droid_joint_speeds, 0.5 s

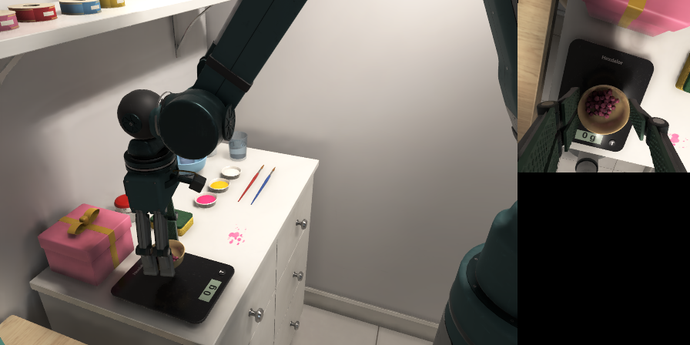R joints -8 28 147 -1 90 -7, 696 86 888, 0 -1 -100, 26 -96 1, 77. Torso joints 176. Camera 279 616 1441, 32 -81 -49, -93 -37 0

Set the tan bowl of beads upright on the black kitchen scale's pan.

[-0.01, 0.00, 0.00, 0.00, 0.00, 0.01, 0.56, 0.000]
